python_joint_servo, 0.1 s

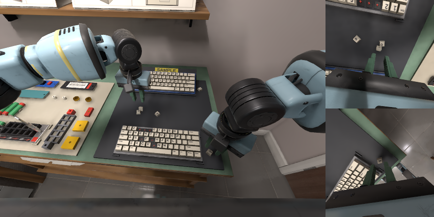R joints 144 42 -114 137 96 -72 133, 351 -161 58, -1 0 -100, -68 -73 1, 25. L joints 125 25 -92 89 92 -89 55, 553 101 71, 1 0 -100, 16 99 0, 25. Torso joints 336. Base. Head 0 51. Camera 213 0 430, 62 0 -78, 0 -100 0
right.servo_j([2.516, 0.730, -1.991, 2.385, 1.678, -1.262, 2.324])
right.gripper.move(0.025)
left.servo_j([2.178, 0.435, -1.608, 1.561, 1.604, -1.549, 0.963])
left.gripper.move(0.025)
torso.move(0.336)
base.move(0.000, 0.000, 0.000)
head.move(0.001, 0.898)

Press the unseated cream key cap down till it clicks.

right.servo_j([2.516, 0.731, -1.991, 2.385, 1.678, -1.262, 2.323])
left.servo_j([2.173, 0.437, -1.605, 1.591, 1.614, -1.560, 0.929])
